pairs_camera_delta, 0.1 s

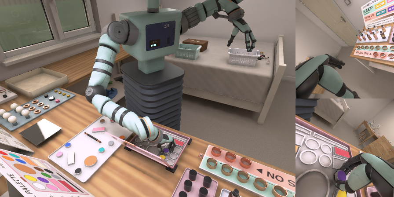R 81 233 783, 4 85 53, 94 -22 27, 22, tips 12 23 104, 20 58 105, 5 58 105. L 398 -226 759, 4 85 53, -52 -44 73, 81, tips 13 10 103, 18 -89 104, 3 -90 105. Base. Camera 642, -4 -84 -53

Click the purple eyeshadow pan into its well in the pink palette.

R: position x=+0 y=+1 z=+0 rotation rx=-0.1 ry=+0.0 rz=+0.0 grip=+1 thumb thumb_x=+0 thumb_y=-1 thumb_z=+0 index index_x=+0 index_y=+2 index_z=+0 middle middle_x=+0 middle_y=+2 middle_z=+0 | L: position x=+0 y=+0 z=+0 | base forward=+0 left=+0 turn_left=+0.0
